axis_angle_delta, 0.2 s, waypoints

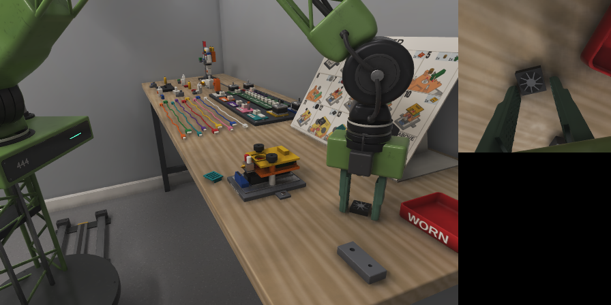R 958 -163 3, 0 0 -100, 93 -37 0, 40. Base. Camera 846 -644 317, -21 90 -38, 98 20 -7

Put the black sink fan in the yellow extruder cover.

position: 0.0 0.0 0.0; rotation: 0.64 -0.31 -0.71 0.7; gripper: 2.5
base: 0.0 0.0 0.0
